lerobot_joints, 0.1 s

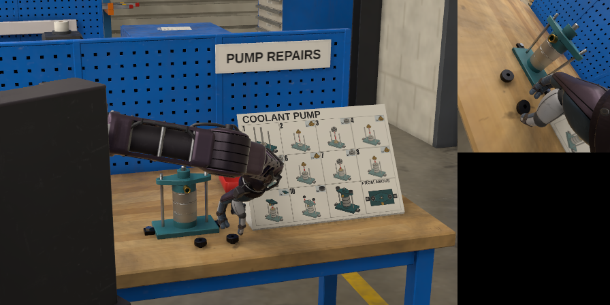R joints 105 133 -121 69 126 -53 -78, 78 -622 41, 0 0 -100, 100 -5 0, 40, tips 13 13 105, 20 65 105, 5 66 105, -8 34 56, -18 33 50. Torso joints 675. Base. Camera -1015 493 712, 67 -68 -30, -71 -70 0
{"j1.pos": 105.4, "j2.pos": 133.3, "j3.pos": -121.2, "j4.pos": 69.4, "j5.pos": 126.2, "j6.pos": -53.0, "j7.pos": -77.9, "grip.pos": 50, "thumb_x.pos": 12.6, "thumb_y.pos": 12.7, "thumb_z.pos": 104.5, "index_x.pos": 19.7, "index_y.pos": 65.4, "index_z.pos": 105.4, "middle_x.pos": 5.2, "middle_y.pos": 65.5, "middle_z.pos": 105.3, "ring_x.pos": -8.5, "ring_y.pos": 33.8, "ring_z.pos": 55.5, "little_x.pos": -18.1, "little_y.pos": 33.1, "little_z.pos": 50.2, "t1.pos": 675.0, "forward.pos": 0.0, "left.pos": 0.0, "turn_left.pos": 0.0}

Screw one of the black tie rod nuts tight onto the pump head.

{"j1.pos": 108.6, "j2.pos": 133.1, "j3.pos": -124.0, "j4.pos": 67.1, "j5.pos": 125.7, "j6.pos": -52.6, "j7.pos": -79.6, "grip.pos": 40, "thumb_x.pos": 12.6, "thumb_y.pos": 19.7, "thumb_z.pos": 104.5, "index_x.pos": 19.7, "index_y.pos": 59.4, "index_z.pos": 105.4, "middle_x.pos": 5.2, "middle_y.pos": 59.5, "middle_z.pos": 105.3, "ring_x.pos": -7.9, "ring_y.pos": 33.5, "ring_z.pos": 55.5, "little_x.pos": -17.6, "little_y.pos": 33.1, "little_z.pos": 50.1, "t1.pos": 675.0, "forward.pos": 0.0, "left.pos": 0.1, "turn_left.pos": 0.0}
